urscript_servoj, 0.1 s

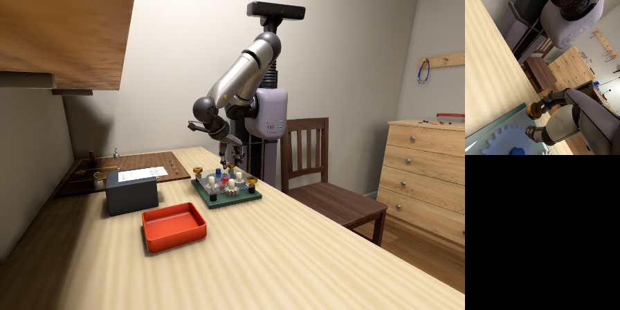R joints 134 -9 -48 116 -130 85 -5, 314 -267 839, 0 0 -100, -36 93 0, 36, tips 13 17 104, 21 68 106, 6 64 106, -8 34 55. Torso joints 645. Base. Camera 945 -478 1043, -92 32 -25, 33 95 0
servoj([2.3350, -0.1592, -0.8326, 2.0322, -2.2683, 1.4842, -0.0943])
rq_move(140)
set_thumb([0.013, 0.017, 0.104])
set_index([0.021, 0.068, 0.106])
set_middle([0.006, 0.064, 0.106])
set_ring([-0.008, 0.034, 0.055])
set_torso([0.645])
set_base([0.000, 0.000, 0.0000])

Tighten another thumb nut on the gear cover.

servoj([2.3875, -0.2051, -0.8091, 2.1407, -2.2601, 1.4431, -0.1156])
rq_move(154)
set_thumb([0.013, 0.018, 0.104])
set_index([0.019, 0.061, 0.105])
set_middle([0.005, 0.061, 0.105])
